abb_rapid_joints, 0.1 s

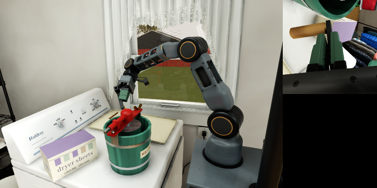R joints 16 21 90 43 86 -33, 535 4 250, -2 71 -70, -11 70 71, 7. Torso joints 548. Base. Camera 138 698 525, 38 -87 -31, -92 -39 -4
MoveAbsJ [15.9,21.1,90.1,43.2,86.2,-33.1], vmax, fine, tool0;
g_MoveTo 7.4;
Set_torso [547.8];
Set_base [0.0,0.0,0.0];

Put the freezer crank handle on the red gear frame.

MoveAbsJ [10.2,20.7,86.8,40.9,85.8,-45.8], vmax, fine, tool0;
g_MoveTo 0.0;
